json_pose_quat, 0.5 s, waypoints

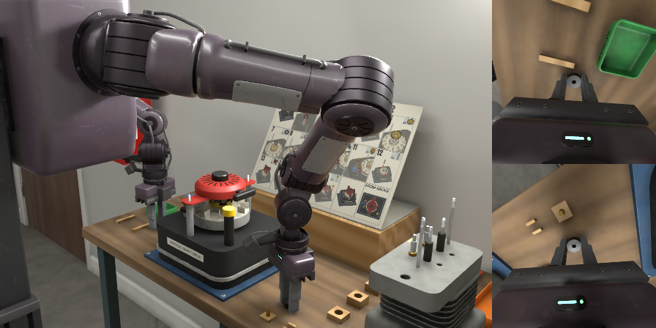R 376 -257 17, 0 0 -100, 36 93 0, 25. L 421 260 18, 0 0 -100, 99 15 0, 25. Base. Camera -332 -818 598, 68 66 -30, 70 -72 0
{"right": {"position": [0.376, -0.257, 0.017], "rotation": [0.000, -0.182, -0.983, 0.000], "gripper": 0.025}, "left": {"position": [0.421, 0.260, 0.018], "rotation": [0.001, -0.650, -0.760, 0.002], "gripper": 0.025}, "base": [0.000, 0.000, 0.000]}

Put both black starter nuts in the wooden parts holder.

{"right": {"position": [0.375, -0.257, 0.016], "gripper": 0.040}, "left": {"gripper": 0.040}}
